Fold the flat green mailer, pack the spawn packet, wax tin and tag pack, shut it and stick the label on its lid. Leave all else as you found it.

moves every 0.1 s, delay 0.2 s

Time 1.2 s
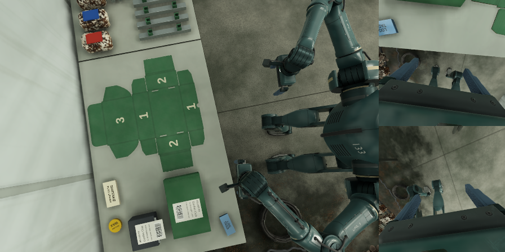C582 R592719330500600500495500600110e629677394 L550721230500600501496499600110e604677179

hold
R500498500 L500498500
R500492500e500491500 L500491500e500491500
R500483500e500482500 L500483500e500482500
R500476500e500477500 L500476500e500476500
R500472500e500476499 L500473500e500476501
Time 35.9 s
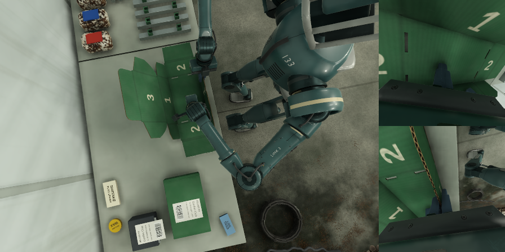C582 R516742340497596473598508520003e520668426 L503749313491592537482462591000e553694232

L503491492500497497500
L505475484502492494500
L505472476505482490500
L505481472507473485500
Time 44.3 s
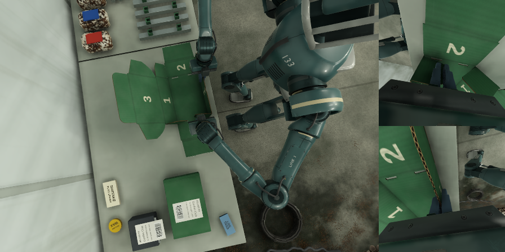C582 R516742340498596473598508521003e520668426 L513741291492591540402499481012e572686217

L493483497490533506500
L491482497490534506500e480489509
L491483497490534505500
L488484498490534505500
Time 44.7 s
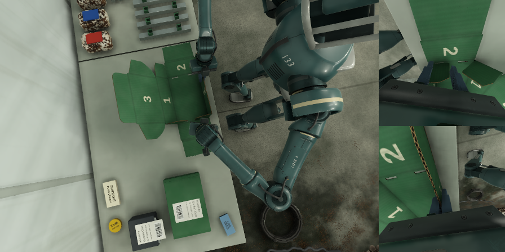C582 R516742340498596473598508520003e520668426 L514735286498595531402492518042e570684218

L482486501490533506500
L474486503490533506500
L469487506490534506500
L466489508491534506500
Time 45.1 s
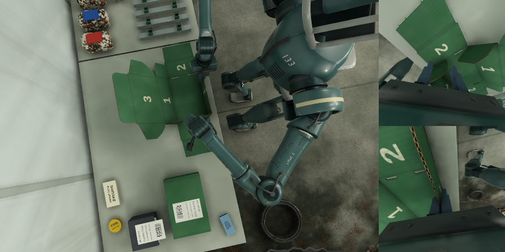C582 R516742340498596473598508520003e520668426 L509728285502599517423490563042e561680223

L464490508491534506500
L466490507491531506500
L478493505494520504500
L491498502497508502500
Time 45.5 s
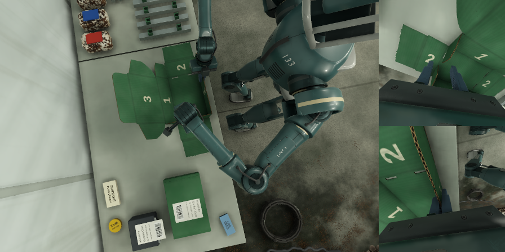C582 R516742340498596473598508520003e520668426 L495723288498600504461496592042e549677233

hold
L500501500
hold
R502506500
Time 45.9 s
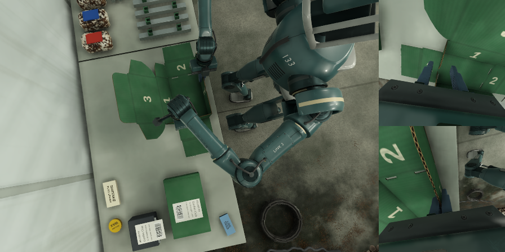C582 R516742340498596473598508520003e520668426 L490721289494600498479501598042e545675237

R502504499 L500501499
R503504494 L499502493501500499500
R504504488 L499502487
R505504484 L499503483501501498500
